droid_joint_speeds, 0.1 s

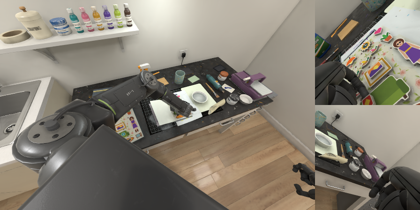R joints -50 52 41 130 70 -40 -9, 378 -380 234, 28 9 -96, 91 28 30, 22, tips 14 15 90, 14 63 92, 6 37 62, -8 34 55, -18 33 50. L joints 73 12 -126 70 50 -69 135, 546 139 14, 0 0 -100, -63 -78 0, 8, tips 14 -24 90, 15 -52 91, 5 -37 53, -9 -36 47, -18 -35 42. Torso joints 796. Base. Head 31 54. Camera 115 36 697, 49 30 -81, 52 -85 0

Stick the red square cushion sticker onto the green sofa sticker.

[0.00, 0.00, 0.00, 0.00, 0.00, 0.00, 0.00, 0.72, 0.000, 0.000, 0.000, 0.000, 0.000, 0.000, 0.000, 0.000, 0.000, 0.000, 0.000, 0.000, 0.000, 0.000, 0.000, 0.00, 0.00, 0.00, 0.00, 0.00, 0.00, 0.00, 0.84, -0.003, 0.017, -0.002, -0.005, -0.028, 0.003, 0.000, 0.000, 0.000, 0.000, 0.000, 0.000, 0.000, 0.000, 0.000, 0.000, 0.000, 0.000, 0.00, 0.00, 0.00]
